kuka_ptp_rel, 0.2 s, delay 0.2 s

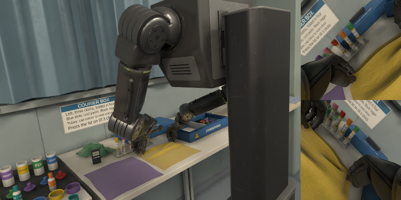R joints 14 43 -50 89 10 -40 52, 468 -246 12, 1 0 -100, 100 6 1, 0, tips 13 38 102, 17 49 104, 4 48 105, -11 45 102, -23 46 92. L joints 28 1 -64 64 -7 -55 62, 496 -55 13, 1 -1 -100, -99 11 -1, 1, tips 13 -35 104, 18 -49 105, 4 -49 105, -10 -45 102, -23 -46 92. Torso joints 882. Base. Camera -352 564 473, 76 -63 -19, -65 -75 -10

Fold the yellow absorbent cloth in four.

R: PTP_REL {A1 -1.18, A2 1.07, A3 0.99, A4 2.72, A5 -1.36, A6 -0.71, A7 1.04}
R: SET_index({index_x 0.3, index_y -1.3, index_z -0.6})
R: SET_ring({ring_x 0.0, ring_y -0.9, ring_z 0.0})
R: SET_little({little_x -0.1, little_y -1.0, little_z 0.0})
L: PTP_REL {A1 -0.85, A2 1.17, A3 -0.09, A4 3.82, A5 -1.40, A6 -1.93, A7 0.44}
L: GRIP(0.0)
L: SET_thumb({thumb_x 0.6, thumb_y -4.5, thumb_z -4.1})
L: SET_index({index_x 0.1, index_y 3.1, index_z -1.5})
L: SET_middle({middle_x 0.0, middle_y 1.6, middle_z -1.0})
L: SET_ring({ring_x 0.0, ring_y 0.9, ring_z 0.0})
L: SET_little({little_x -0.1, little_y 1.2, little_z 0.0})
